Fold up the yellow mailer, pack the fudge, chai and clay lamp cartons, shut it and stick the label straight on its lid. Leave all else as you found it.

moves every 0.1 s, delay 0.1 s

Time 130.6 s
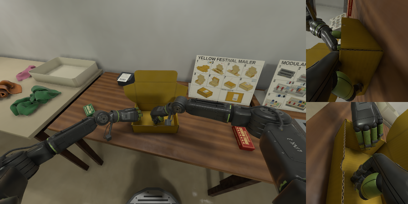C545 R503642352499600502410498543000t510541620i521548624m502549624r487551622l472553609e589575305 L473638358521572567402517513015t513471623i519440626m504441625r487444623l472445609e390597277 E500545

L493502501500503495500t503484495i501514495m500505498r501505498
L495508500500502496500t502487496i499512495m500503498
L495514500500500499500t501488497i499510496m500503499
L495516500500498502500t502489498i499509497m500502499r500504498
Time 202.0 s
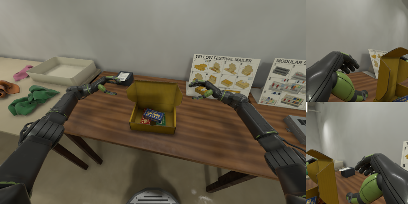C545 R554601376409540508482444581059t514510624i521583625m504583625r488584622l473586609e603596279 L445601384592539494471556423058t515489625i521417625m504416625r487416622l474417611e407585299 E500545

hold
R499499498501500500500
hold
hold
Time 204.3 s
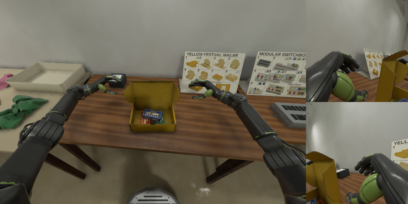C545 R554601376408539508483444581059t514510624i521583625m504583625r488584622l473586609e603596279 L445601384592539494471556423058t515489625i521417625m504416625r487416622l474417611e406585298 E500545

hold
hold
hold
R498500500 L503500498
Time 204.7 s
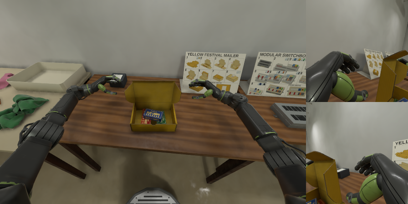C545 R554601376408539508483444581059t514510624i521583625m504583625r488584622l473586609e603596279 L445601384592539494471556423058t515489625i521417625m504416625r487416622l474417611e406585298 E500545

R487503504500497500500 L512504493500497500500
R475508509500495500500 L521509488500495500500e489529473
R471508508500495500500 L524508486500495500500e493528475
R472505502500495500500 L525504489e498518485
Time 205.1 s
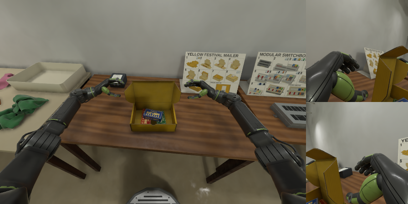C545 R546604379408539503478444580059t514510624i521583625m504583625r488584622l473586609e597597285 L453604380592539499475556421058t515489625i521417625m504417625r487416622l474417611e403595289 E500545

R475501496500496500500 L525501490500501500500
R478498494500497500500 L524498491500503500500
R479495492500495500500 L522495492500504500500
R479493492500494500500 L520493492500506500500
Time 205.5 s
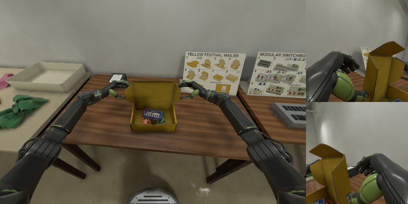C545 R535604377408539496473444578059t514510624i521583625m504583625r488584622l473586609e593598286 L463604377592539496472556422058t515489625i521417625m504417625r487416622l474417611e403598288 E500545

R479490493500493500500 L520490493501508500500
R479489495500491500500t501500500 L521489494500509500500
R484492491502493500500 L517491490501507500500t501500500
R493497481504497500500e507503492 L507497482503503500500
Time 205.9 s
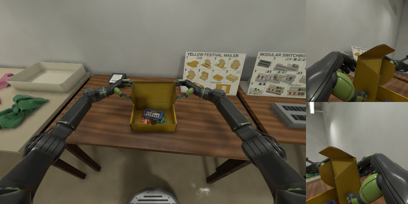C545 R527600373409539487464443574059t514509624i521584625m504583625r488584622l473586609e591597289 L471600373591540485463556426059t514491624i521417625m504417625r487416622l474417611e406596290 E500545

R499502474505499500500t502501500 L500502475505501500500
R501506472505500500500 L499506473506500500500
R500510475505500500500t502502500 L500510475505500500500t502499500e490511481
R500513478505500500500 L500513478505500499500t502499500e492510482
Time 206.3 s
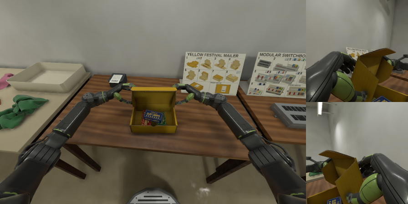C545 R527603363409541489464438569059t515510624i521584625m504583625r488584622l473586609e596602281 L471603363590541488463562431059t515490624i521416625m504417625r487416622l474417611e401601282 E500545

R500516480505500500500 L500516480505500499500
R499518481505500500500i500498500 L500519481505500500500
R499519482505500500500 L500520483505500500500i500502500
R499520484505499500500i500497501 L500520484505500500500
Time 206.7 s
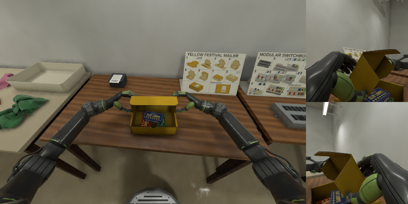C545 R527611355409541493464433565058t516511624i521585625m504583625r488584622l473586609e597607273 L471611356591541491463567436059t515490624i521415625m504417625r487416622l473417611e400606275 E500545

R500516488504499500500t500499500 L500516488504500500500
R500508495i499496500 L500508494i500503500
hold
Ri499496500
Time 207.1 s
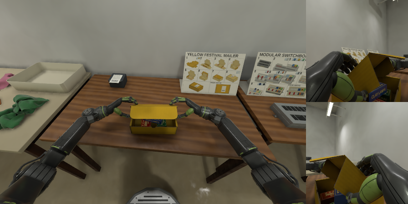C545 R527616353409542493464431562059t516510624i521584626m504583625r488584622l473586609e596609271 L471616353591541493463570438059t515490624i521416625m504416625r487416622l473417611e401609272 E500545

R500499499t499500500 Li499503500
R504495495499500500500t500505500i500497500m500499500r500494500l500494500 L500499500502500500500t500507500i499496500m500494500r500494500l499493498
R511487489497501500500t500513499i500494499m500497499 L499500500506501500500t500508500i499495500
R513478484498502497500t501520498i500490499m500495500e526487485 L499502500506501500500t500509500i499494500l499493498
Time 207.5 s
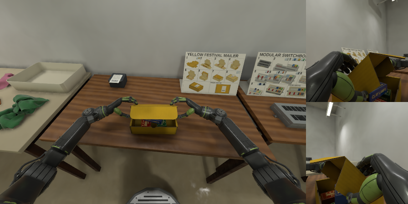C545 R529613351409542493464432564053t515514624i520583626m504582625r488580622l473581609e599608268 L471616353591542493463572441067t515495624i521413625m504412626r487412622l473413610e402609272 E500545

R508472481503503490500e533478484 L500505499i500497500r500498500l499495498
R500470480508504484500t499490501i501503500m500502501r500504500l500504500e534472487 L500509499501500500500t498505499m500499500
R492470482511505481500 L501511498i501500500
R491476487510504483500i501507500r500504500l500504500 L502511498t495509499
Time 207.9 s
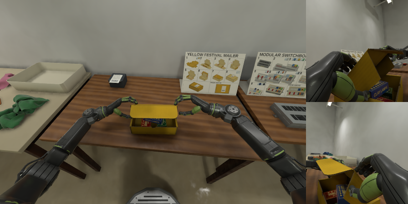C545 R530603345418557501455435561044t515521624i521579625m504580625r488580622l473582609e610600264 L470617354591541494463574444067t520491625i521409625m504410625r487410622l473411609e402610273 E500545

R495488494i500502500 Lt493512499
R500500501500500501500 L500500500500500500500t491514499i500504500
R502503502 Lt490515499
Ri500499500 Lt490515498i500505500
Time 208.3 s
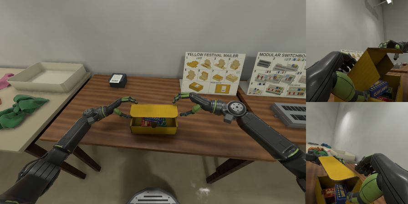C545 R529600343424564506451436559056t514511625i521583625m504582626r487583622l472585609e615594263 L470616354591541494463574443069t520493625i521409625m504410626r487410622l473412609e403610274 E500545

Lt489513498
Lt488513498
Lt488513498
R497496498501500497500 L500507498t487513497i500503501
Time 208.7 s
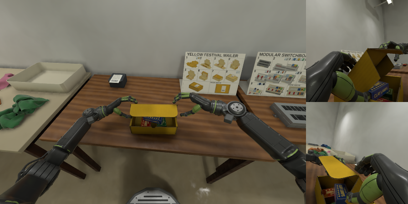C545 R529600343423564506451435558056t514511625i521582625m504582626r487583622l472585609e615594263 L470616354591541494463574443070t518495625i521410625m504410626r487410622l473412609e403610274 E500545

R495492495503501494500 L500511498i500503501
R495489494505502492500 L500514498i500504501
R495489494505502492500 L501516498501499502500t494502500i500506500m500502500r500506500l500502500
R495488495505502492500 L501516498t496494500i500510500m500504499
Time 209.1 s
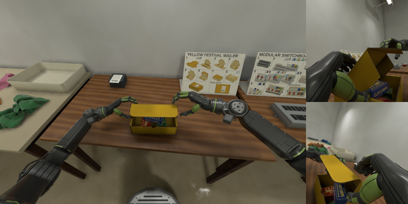C545 R528597342430570511446437556056t514511625i521582625m504582626r487583622l472585609e618589264 L470617354591540494464574443067t520491625i521408626m504410626r487410622l473412609e403610274 E500545

R495489495504502492500 Lt495489500i499513500m500505500
R493487494505503490500 Lt494497500i499510500m500503500l499498499
R490483491507505486500e510467508 Lt493499500i499512500m500507500r500507500l499504498
R487480488508507485500 Lt493504500m500507500r500508500l499505498
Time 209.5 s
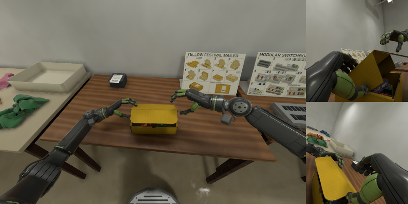C545 R525591339444580521438443554056t514511625i521582625m504582626r487583622l472585609e622576266 L470619354591542495463574444049t522478624i521414625m504414625r487417622l474417611e403611273 E500545

R486483491506510488500 Lt493506500i500508500m500505500
R484487496503513490500e486514519 Lt494508500i500505500r500501500
R483489500502516492500e476527526 Li500503500r500501499
R480491503500521495500 L502506499t494509501m500501500
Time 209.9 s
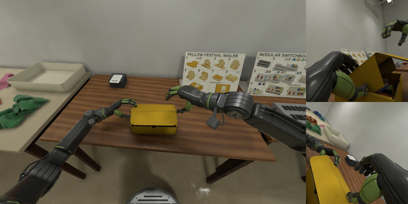C545 R519586337463586534439450562056t514511625i521582625m504582626r487583622l472585609e617580274 L470620354591542495463574444046t522479624i521418626m504418625r487420622l473422609e404611274 E500545

R477492505499525498500 Li500502500r500501500
R475493505499527499500
R474496504499527499500 Lt493510501
R473502500500526499500
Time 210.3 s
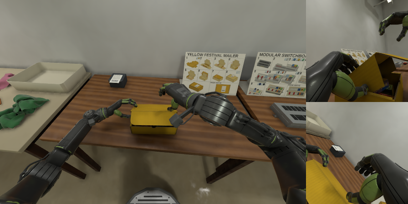C545 R509583339480588544466452581056t514511625i521582625m504582626r487583622l472585609e595590293 L470620354591542495463574444046t522479624i522418626m504418626r487420622l473422609e404611273 E500545

R473507496501525499500
R474510494503523500500
R476510493504521500500e438520506
R484508494503516500500e446530491
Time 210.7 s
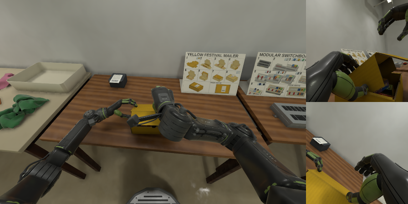C545 R498586337497586552496448585056t514511625i521582625m504582626r487583622l472585609e567596302 L470620354591542495463574444046t522479624i522418626m504418626r487420622l473422609e404611273 E500545

R493505496e471521489
Re492507495
hold
hold
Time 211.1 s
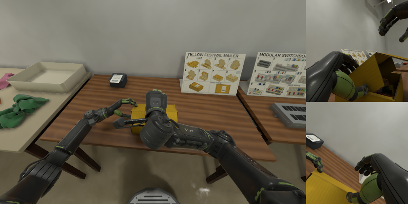C545 R497588336500585553501447585056t515511625i521582625m504582626r487583622l472585609e560602299 L470619354591542495463574444046t522479624i522418626m504418626r487420622l473422609e404611273 E500545

hold
hold
R502500501
hold
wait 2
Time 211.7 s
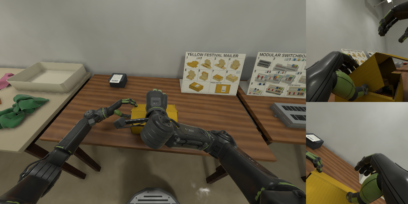C545 R497588336500585553501447585056t515511625i521582625m504582626r487583622l472585609e560602299 L470619354591542495463574444046t522479624i522418626m504418626r487420622l473422609e404611273 E500545

R501516492507501500500
R501532485513501500500
R502534490509501500500e516520478
R502527500e510518480
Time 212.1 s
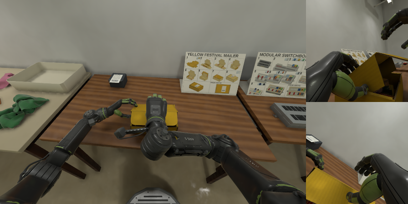C545 R497595334501580561502439579056t515511625i521582625m504582626r487583622l472585609e564606294 L470619354591542495463574444046t522479624i522418626m504418626r487420622l473422609e404611273 E500545

R501522508e508512485
R501520512
R501518515498500500500t501500500
R501516516495500500500
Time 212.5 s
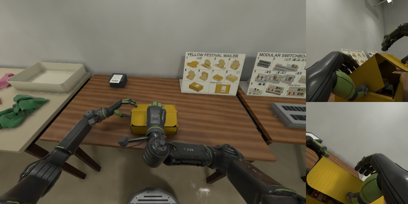C545 R497606337502578562502438578056t514511625i521582625m504582626r487583622l472585609e568611288 L470620354591542495463574444045t522478624i521419626m504418626r487420622l473422609e404611274 E500545

R501514516492500501500
R501513515490499501500 Lr500496500l499502501
R501508510492499500500t502501500 Lt493517501i500491500m500492500r500489500l499486499
Lt492519500i500492500m500493500r500491500l500487500
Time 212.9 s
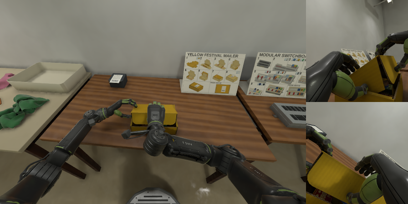C545 R497612343501586552502448586058t514510624i521582625m504582626r487583622l472585609e568611288 L470620354591542495463574444043t522478624i521420626m504419626r487419622l472422609e404611274 E500545

Lt490524500i500492500m500493500r500493500l501490499
Rt502503500 Lt489527499
Lt488530498l500498500
Rt502504500 Lt487532496
